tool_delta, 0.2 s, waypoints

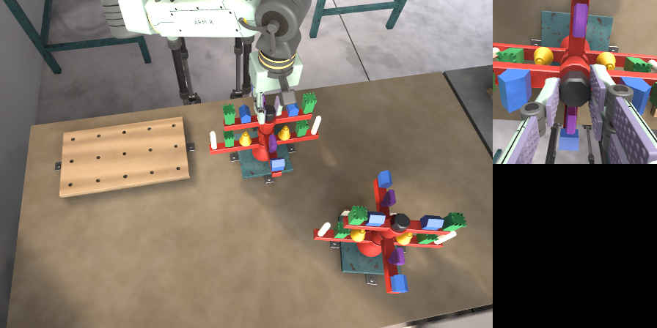R 62 582 430, 0 100 0, -97 0 -26, 27. Camera 776, 2 89 46, 100 -2 0

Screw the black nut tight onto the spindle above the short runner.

R500500499500500559473
